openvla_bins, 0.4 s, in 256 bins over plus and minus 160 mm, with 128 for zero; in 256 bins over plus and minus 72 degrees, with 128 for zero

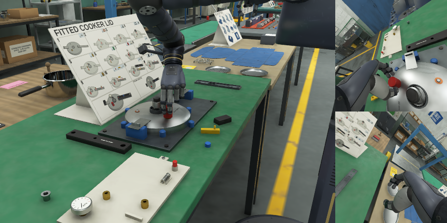R 376 -462 1433, 1 92 40, -82 -22 53, 40, tips 15 19 124, 24 75 125, 6 74 125, -10 40 66, -21 39 60. L 0 -14 981, 1 92 39, 6 -39 92, 35, tips 15 -22 125, 24 -71 125, 6 -72 125, -10 -40 62, -21 -40 58. Camera 457, -1 -92 -39

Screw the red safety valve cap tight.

128 128 128 128 128 128 108 128 128 128 128 128 128 128 128 128 128 128 128 128 128 128 128 128 128 128 117 123 92 128 128 128 128 128 128 128 128 128 128 128 131 128 128 129
